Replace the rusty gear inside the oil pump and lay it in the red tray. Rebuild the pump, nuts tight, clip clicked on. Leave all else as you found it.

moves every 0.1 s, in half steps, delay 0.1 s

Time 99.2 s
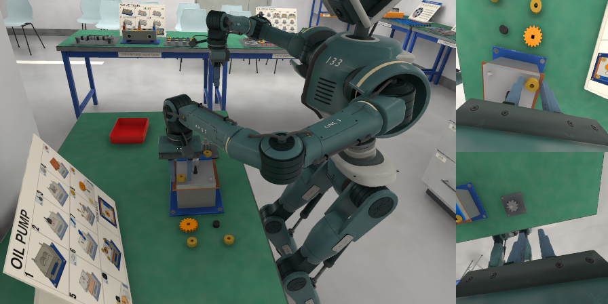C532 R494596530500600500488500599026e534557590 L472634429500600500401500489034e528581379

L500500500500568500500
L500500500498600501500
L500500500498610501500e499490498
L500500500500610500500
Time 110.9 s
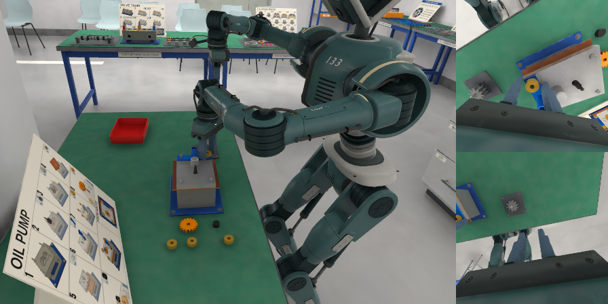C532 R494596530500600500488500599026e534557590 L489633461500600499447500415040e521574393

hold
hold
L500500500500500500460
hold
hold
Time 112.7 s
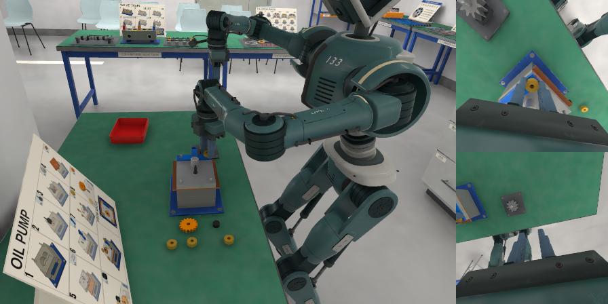C532 R494596530500600500488500599026e534557590 L489633461500600499585500448024e522579393

L500500500503388500500e502508499
L500500500500390500500
L500500500500388500500
L500500500500390500500
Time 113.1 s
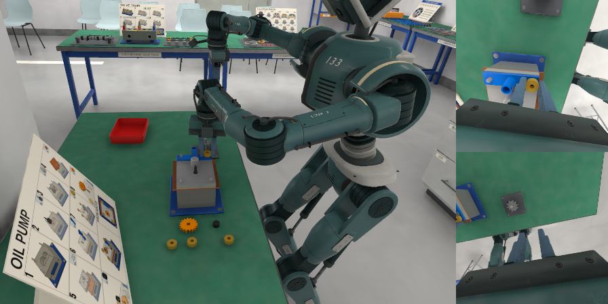C532 R494596530500600500488500599026e534557590 L489633461500600500596500529024e522581393

L500498500500390500500
L500498500503390500500e503510500
L500498500503388500500
L500500500503390500500
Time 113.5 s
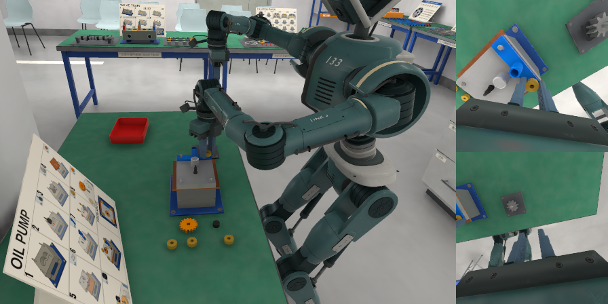C532 R494596530500600500488500599026e534557590 L489633461500600500552500585024e523584394

L500500500502390499500
L500500500502388499500e503514503
L500500500503388500500
L500500500501388502500
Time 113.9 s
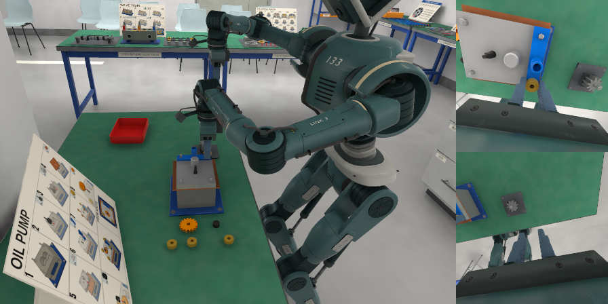C532 R494597530500600500488500599026e534557590 L489633461500600499473501596024e524587395

L500498500501388502500
L500498500503390500500e504516505
L498498501503398500500
L498500501501436502500
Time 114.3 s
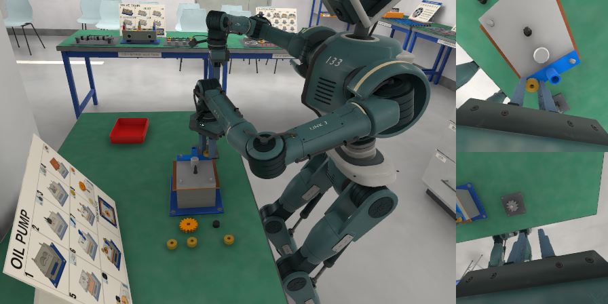C532 R494596530500600500488500599026e534557590 L489633461500600500407501537024e525591396

L498500501501476502500
hold
hold
L498500501500500500510
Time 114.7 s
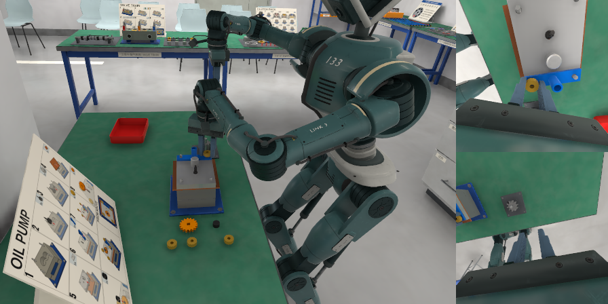C532 R494596530500600500488500599026e534557590 L489633461500600500404500527024e525592396

hold
L500500500
hold
L500500500500526500500
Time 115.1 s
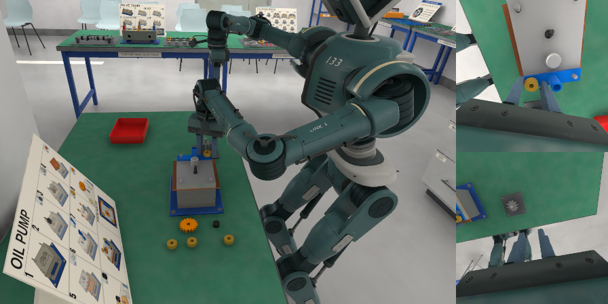C532 R494596530500600500488500599026e534557590 L489633461500600500404501527034e525592396

L500500500498570501500
L500500500498600501500
L502500499500610500500e494476492
L500500500500610500500
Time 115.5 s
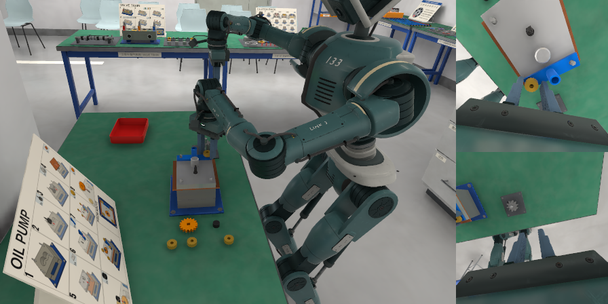C532 R494596530500600500488500599026e534557590 L489633461500600499432500573034e524589395

L500500500500612500500
L500500500500612500500
L500500500500610500500
L500500500500608500500e495480497
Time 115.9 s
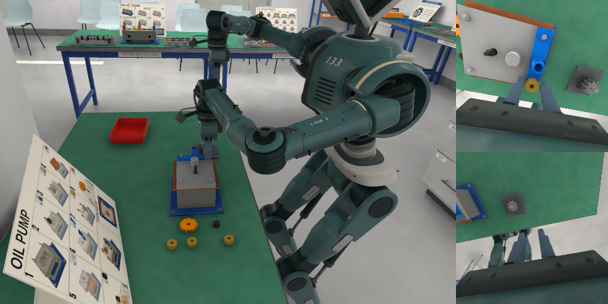C532 R494596530500600500488500599026e534557590 L489633461500600500519500598034e523585394

L500500500498610501500
L500500500498612501500
L500500500497610500500
L500498500499610498500
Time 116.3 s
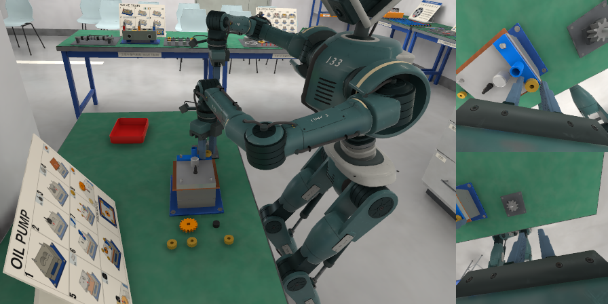C532 R494596530500600500488500599026e534557590 L489633461500600500579500561034e522582394

L500500500500610500500
L499500498500610500500e497482497
L500500500498610501500
L501500502498610501500
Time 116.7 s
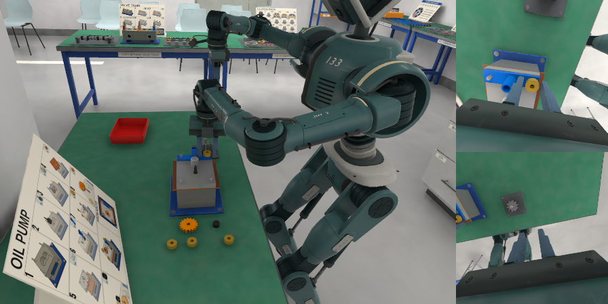C532 R494596529500600500488500599026e534557590 L489633461500600500599500483034e522579393

L500500500500612500500
L500500500500610500500
L500500500500610500500
L500500500500612500500e497484500
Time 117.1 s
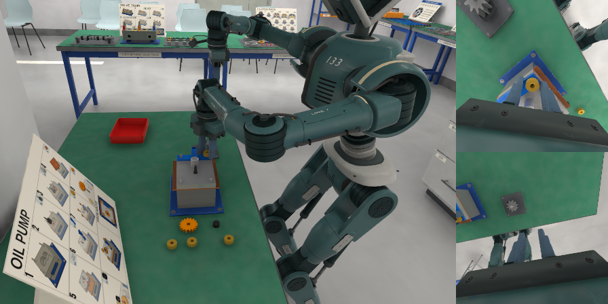C532 R494596530500600500488500599026e534557590 L489633461500600500554500416034e522577393

L500500500498610501500
L500498500498610501500
L501500502500612500500
L500500500500586500500
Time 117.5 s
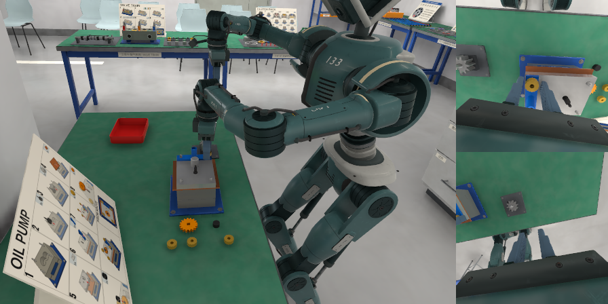C532 R494596530500600500488500599026e534557590 L489633461500600500464500407034e521575393

L499500498500542500500
hold
L500500500
hold
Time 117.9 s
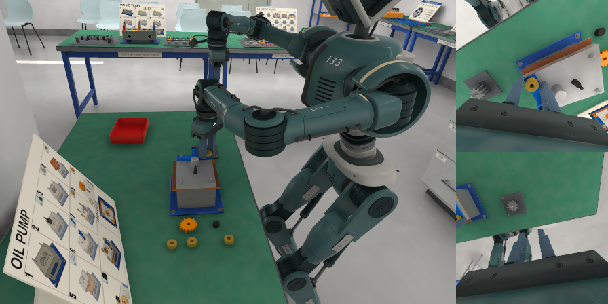C532 R494596530500600500488500599026e534557590 L489633461500600500447500415034e521575393

L500500500500500500466
hold
hold
hold
L500500500500474500500
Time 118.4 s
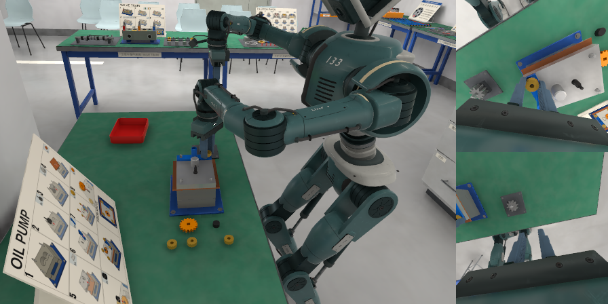C532 R494596530500600500488500599026e534557590 L489633461500600500447500415025e521575393

L500500500500430500500e500500500
L500500500500400500500
L500500500500390500500
L500500500500390500500
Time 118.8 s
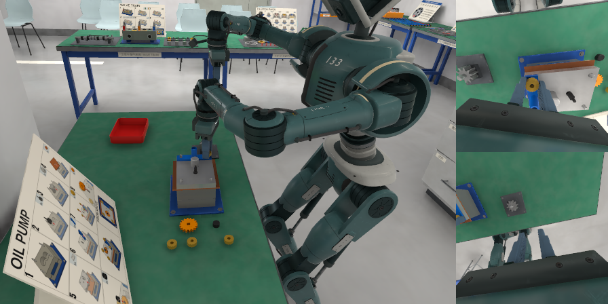C532 R494596530500600500488500599026e534557590 L489633461500600500499500400025e521576393

L500500500502390499500e502506499
L500500500503390500500
L500500500501388502500
L500500500501388502500
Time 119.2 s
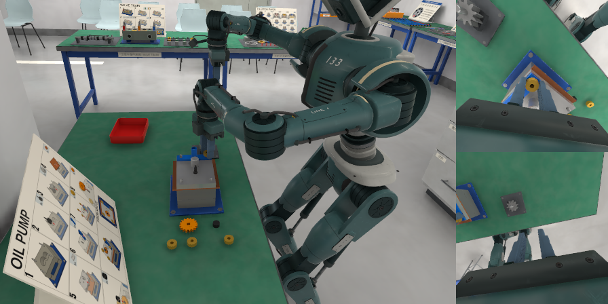C532 R494596530500600500488500599026e534557590 L489633461500600500573500432025e522578393

L500500500503390500500
L498500501503388500500e502508499
L498500501501388502500
L498500501500390500500
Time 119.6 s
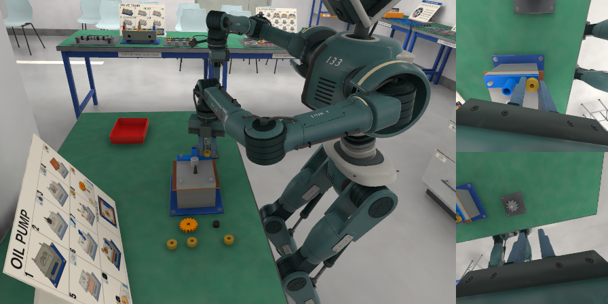C532 R494596530500600500488500599026e534557590 L489633461500600500600500508025e522580393

L498500501500390500500
L498500501501388502500
L498500501501388502500e503510500
L498500501501390502500
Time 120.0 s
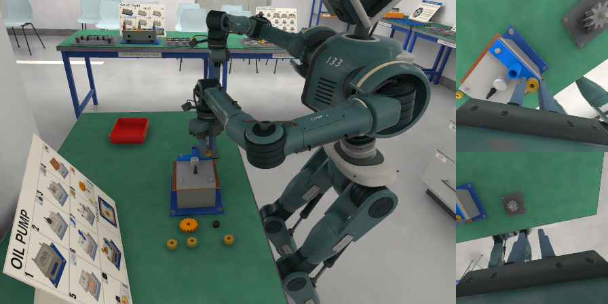C532 R494596530500600500488500599026e534557590 L489633461500600499561500579025e523583394

L498500501501390502500
L498500501501390502500
L498500501503390500500e504514502
L498500501503388500500
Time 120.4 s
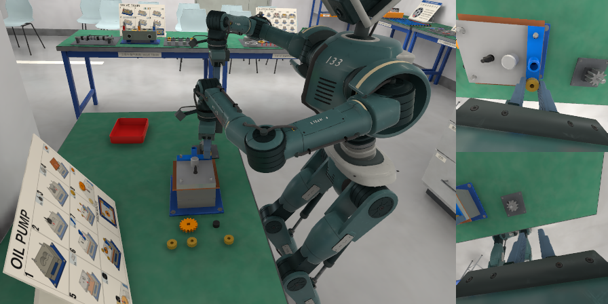C532 R494596530500600500488500599026e534557590 L489633461500600499483501599025e523586395

L498500501501390502500
L497500500501390502500
L497500500501388502500e505518503
L497500500501414502500
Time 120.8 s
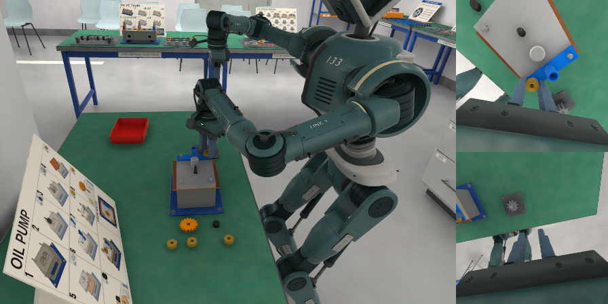C532 R494596530500600500488500599026e534557590 L489633461501600499416501554024e524590396

L497500500501456502500
hold
hold
L499500498501502502510
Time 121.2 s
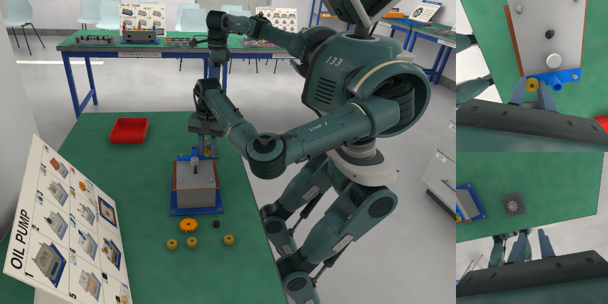C532 R494596530500600500488500599026e534557590 L489633461501600499404501527024e524591397

hold
hold
hold
L501500502500508500500
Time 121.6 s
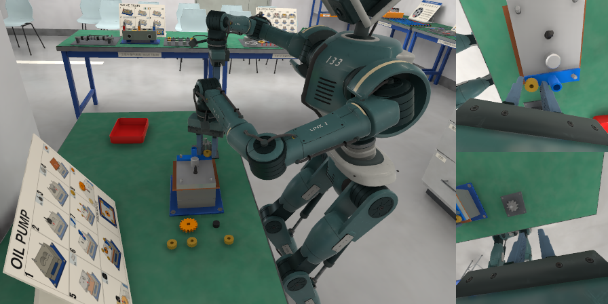C532 R494596530500600500488500599026e534557590 L489633461500600500404500527034e525591396

L501500502500546500500
L500500500500586500500
L500500500500606500500
L500500500500612500500e494476492
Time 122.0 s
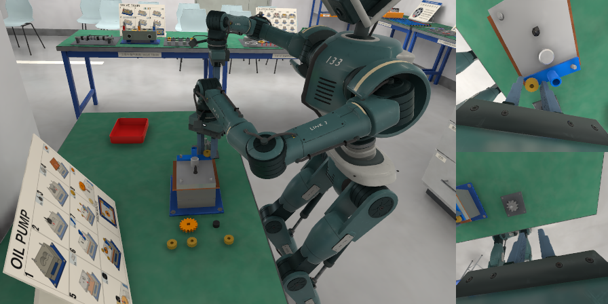C532 R494596530500600500488500599026e534557590 L489633461500600500431500573034e524589395

L500500500498612501500
L500500500500610500500
L500500500500612500500
L500500500500610500500
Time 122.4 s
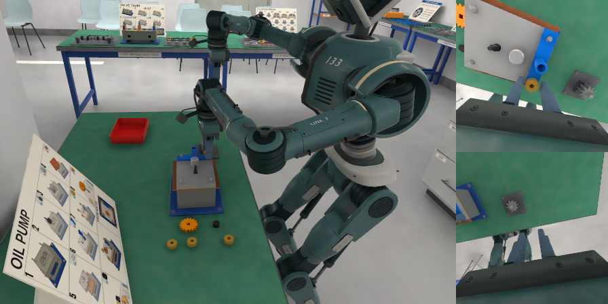C532 R494596530500600500488500599026e534557590 L489633461500600500497500600034e523585394

L500500500498610501500e496480495
L500500500497612500500
L500500500497612500500
L500500500500610500500
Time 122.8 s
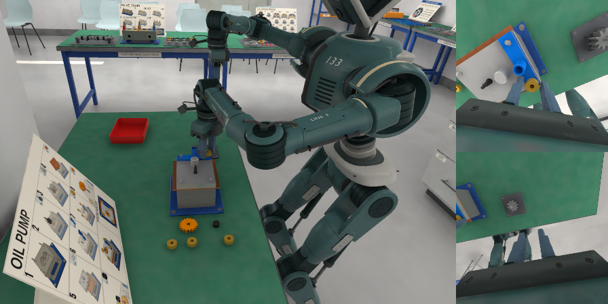C532 R494596530500600500488500599026e534557590 L489633461500600499579500561034e522582394

L500500500500610500500
L500500500500610500500e497484497
L500500500500610500500
L500500500498612501500
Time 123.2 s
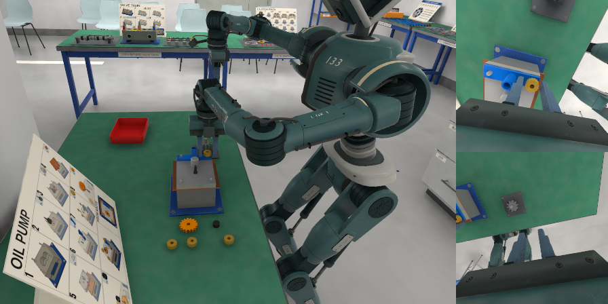C532 R494596530500600500488500599026e534557590 L489633461500600500599500483034e522579393

L500500500498612501500
L500498500500612500500
L500500500500610500500e497486500
L500500500498610501500
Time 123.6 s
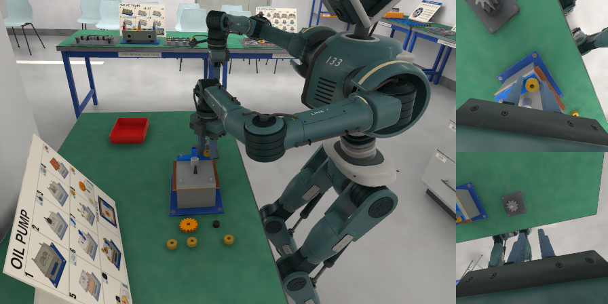C532 R494596530500600500488500599026e534557590 L489633461500600500554500416034e521577393

L500500500498612501500
L501500502499610498500
L500500500500610500500
L500500500500604500500e499486498
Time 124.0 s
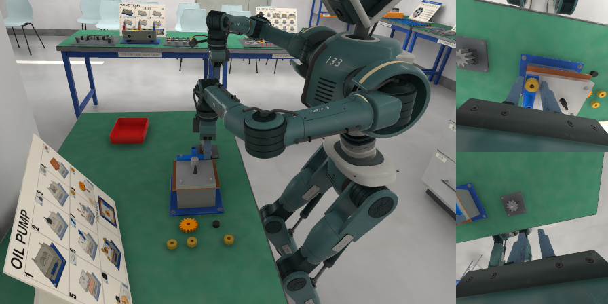C532 R494596530500600500488500599026e534557590 L489633461500600500474500403034e521575393

L500500500500564500500
L500500500500522500500
L500500500500504500500
hold
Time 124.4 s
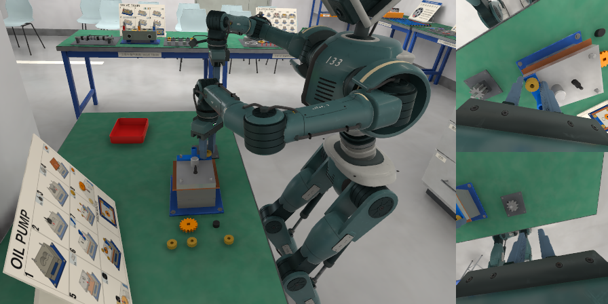C532 R494596530500600500488500599026e534557590 L489633461500600500447500415034e521574393

hold
L500500500500500500465
hold
hold
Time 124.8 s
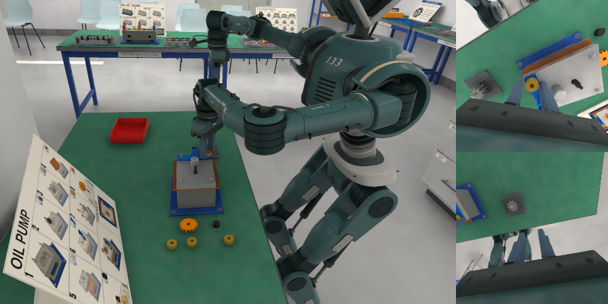C532 R494596530500600500488500599026e534557590 L489633461500600500447500415025e521574393

hold
L500500500500492500500
L500500500500454500500
L500500500500412500500
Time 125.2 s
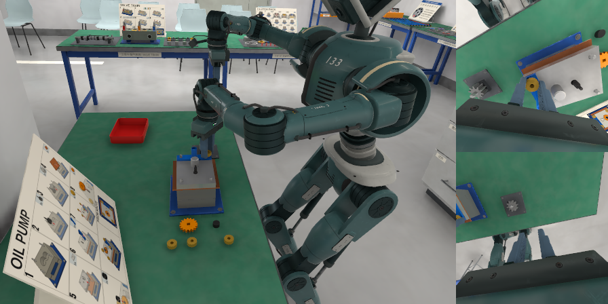C532 R494596530500600500488500599026e534557590 L489633461500600500460500408024e521574393

L500500500500394500500
L500500500500388500500
L500500500500390500500
L500500500503390500500e500502500
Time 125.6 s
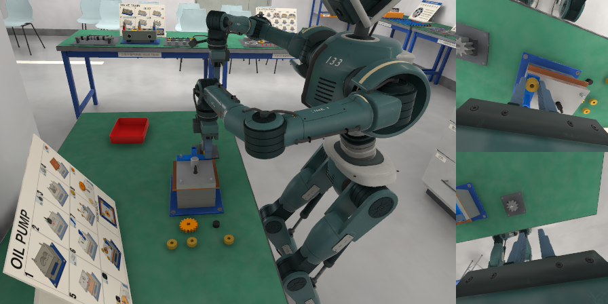C532 R494596530500600500488500599026e534557590 L489633461500600499539499408024e521577393

L500500500503388500500
L500500500501388502500
L500500500501388502500
L500500500501390502500
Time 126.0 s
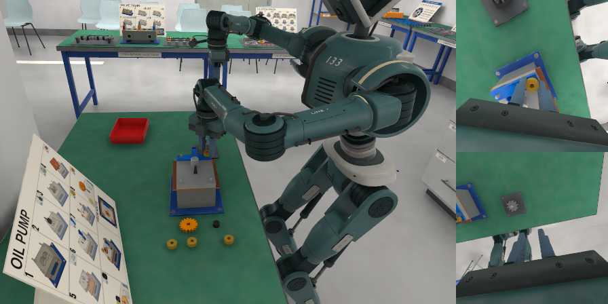C532 R494596530500600500488500599026e534557590 L489633461500600499595500468024e522578393

L498500501501390502500
L498500501503390500500e501510502
L498500501503388500500
L498500501501388502500
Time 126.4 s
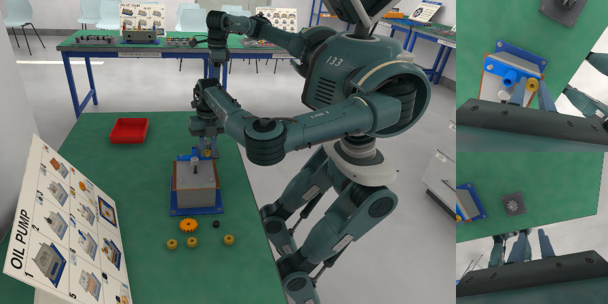C532 R494596530500600500488500599026e534557590 L489633461500600500583500556024e522581393

L498500501500390500500
L498500501503388500500e501510502
L498500501501388502500
L498500501501388502500
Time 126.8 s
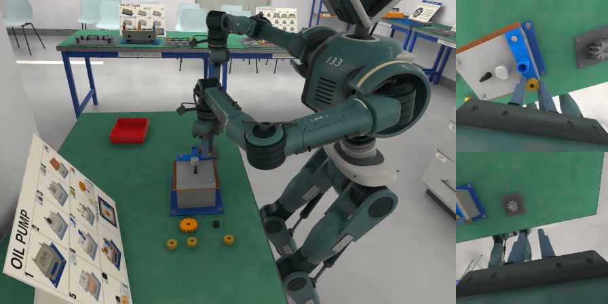C532 R494596530500600500488500599026e534557590 L489632461500600499524501597024e523583394

L498500501503388500500
L498500501503388500500
L498500501501390502500e504514502
L497500500501388502500
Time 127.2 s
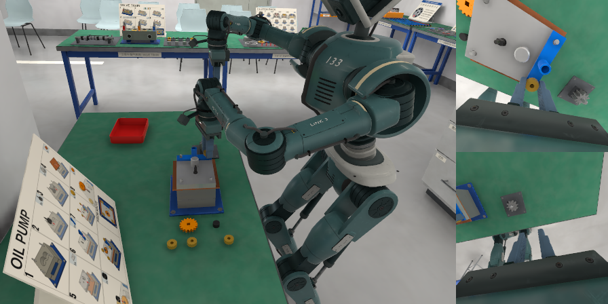C532 R494596530500600500488500599026e534557590 L489632461500600499445501583024e523587395

L497500500501388502500
L497500500501398502500
L497500500501436502500
L499500498501476502500
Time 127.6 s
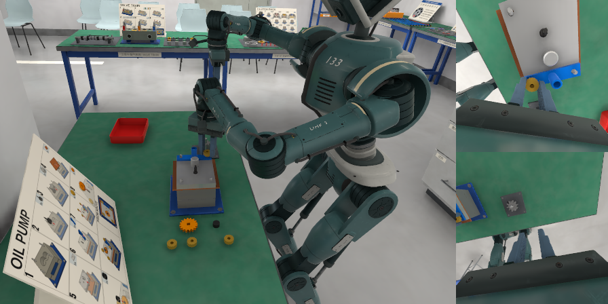C532 R494596530500600500488500599026e534557590 L489632461501600499404501527024e524591396

hold
hold
L499500498501500502510
hold
L500500500
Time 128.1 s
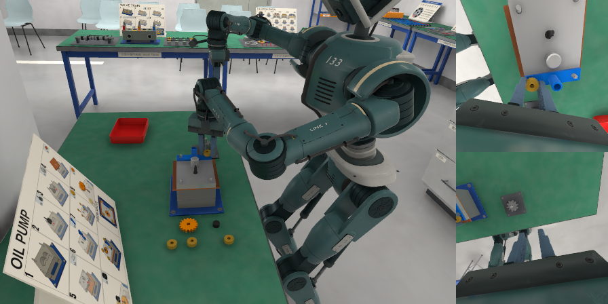C532 R494596530500600500488500599026e534557590 L489632461500600500404500527034e525591396

hold
L501500502500508500500
L500500500500548500500e496484495
L500500500498588501500
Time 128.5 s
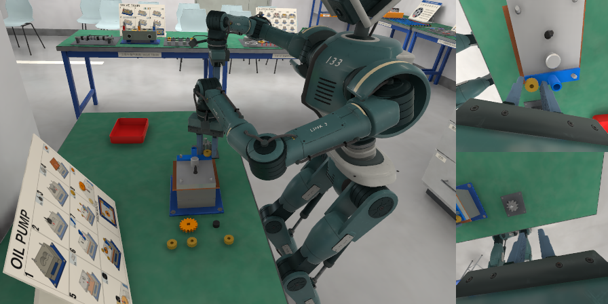C532 R494596530500600500488500599026e534557590 L489632461500600500406500533034e524590396

L500500500498606501500
L500500500500610500500
L500500500499612498500
L500500500499612498500e495480497
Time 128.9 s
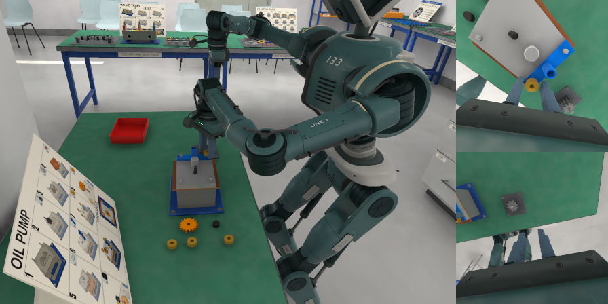C532 R494596530500600500488500599026e534557590 L489632461500600500457500590034e523586395

L501500502500610500500
L500500500500610500500
L500500500498610501500
L500500500498612501500e496480495
